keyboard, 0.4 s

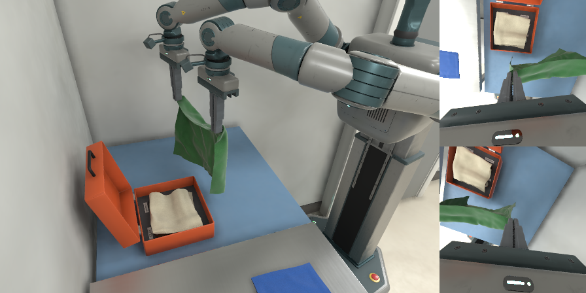R -140 433 929, 0 100 0, -55 0 83, 3. L -2 432 720, 0 100 0, -55 0 83, 4. Base. Camera 749, 1 57 82, 100 -2 0

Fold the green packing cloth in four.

R> x2 L> z3
